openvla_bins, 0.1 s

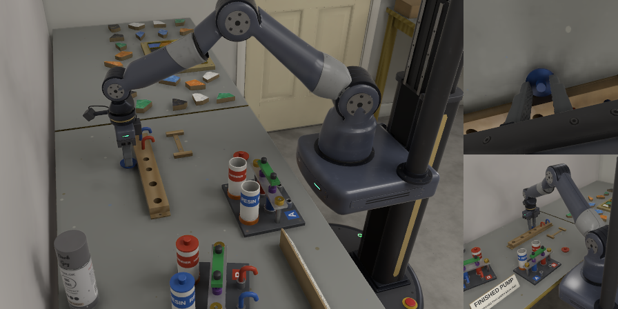R -284 10 1345, -1 82 57, -29 -55 78, 27. Base. Camera 808, 2 -82 -57

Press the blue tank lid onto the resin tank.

128 128 128 128 128 128 17 128 128 128
